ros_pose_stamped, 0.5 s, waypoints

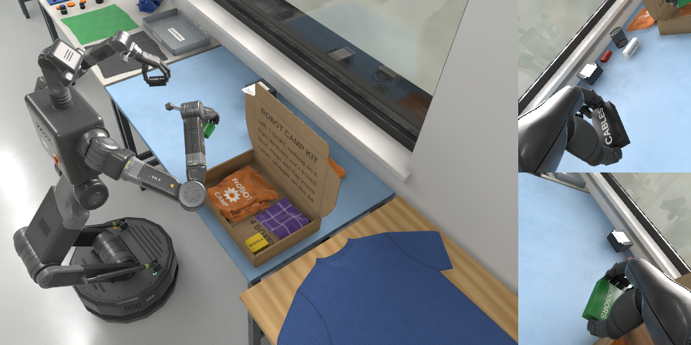R 441 -206 202, 4 8 -100, 86 51 7, 65, tips 15 8 124, 21 87 126, 4 87 125, -12 88 122, -27 84 109. L 464 183 213, 5 -8 -100, -82 57 -8, 70, tips 15 -7 125, 21 -92 125, 4 -92 125, -12 -88 122, -27 -89 109. Base. Camera -262 -1357 1385, 44 51 -74, 76 -65 1
right_pose: {position: {x: 0.4409, y: -0.2058, z: 0.2025}, orientation: {x: -0.492, y: -0.869, z: -0.044, w: 0.004}}
right_gripper: {position: 0.0645}
right_thumb: {thumb_x: 0.0153, thumb_y: 0.0077, thumb_z: 0.1242}
right_index: {index_x: 0.0207, index_y: 0.0872, index_z: 0.1255}
right_middle: {middle_x: 0.0044, middle_y: 0.0872, middle_z: 0.1253}
right_ring: {ring_x: -0.0123, ring_y: 0.0875, ring_z: 0.1219}
right_little: {little_x: -0.0275, little_y: 0.0835, little_z: 0.1093}
left_pose: {position: {x: 0.4635, y: 0.1826, z: 0.2130}, orientation: {x: -0.461, y: 0.886, z: -0.045, w: 0.003}}
left_gripper: {position: 0.0700}
left_thumb: {thumb_x: 0.0149, thumb_y: -0.0071, thumb_z: 0.1247}
left_index: {index_x: 0.0207, index_y: -0.0917, index_z: 0.1253}
left_middle: {middle_x: 0.0039, middle_y: -0.0925, middle_z: 0.1251}
left_ring: {ring_x: -0.0125, ring_y: -0.0880, ring_z: 0.1217}
left_little: {little_x: -0.0272, little_y: -0.0888, little_z: 0.1093}
base: {forward: 0.0000, left: 0.0000, turn_left: 0.000}

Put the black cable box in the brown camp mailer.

right_pose: {position: {x: 0.4448, y: -0.2013, z: 0.2025}, orientation: {x: -0.492, y: -0.869, z: -0.041, w: 0.007}}
right_gripper: {position: 0.0501}
right_thumb: {thumb_x: 0.0160, thumb_y: 0.0256, thumb_z: 0.1225}
right_index: {index_x: 0.0208, index_y: 0.0770, index_z: 0.1253}
right_middle: {middle_x: 0.0043, middle_y: 0.0810, middle_z: 0.1243}
right_ring: {ring_x: -0.0122, ring_y: 0.0868, ring_z: 0.1219}
right_little: {little_x: -0.0275, little_y: 0.0840, little_z: 0.1092}
left_pose: {position: {x: 0.4674, y: 0.1872, z: 0.2110}, orientation: {x: -0.461, y: 0.886, z: -0.048, w: -0.001}}
left_gripper: {position: 0.0550}
left_thumb: {thumb_x: 0.0160, thumb_y: -0.0217, thumb_z: 0.1244}
left_index: {index_x: 0.0211, index_y: -0.0819, index_z: 0.1260}
left_middle: {middle_x: 0.0039, middle_y: -0.0868, middle_z: 0.1246}
left_ring: {ring_x: -0.0124, ring_y: -0.0877, ring_z: 0.1217}
left_little: {little_x: -0.0277, little_y: -0.0901, little_z: 0.1084}
base: {forward: -0.0057, left: -0.0245, turn_left: -0.005}
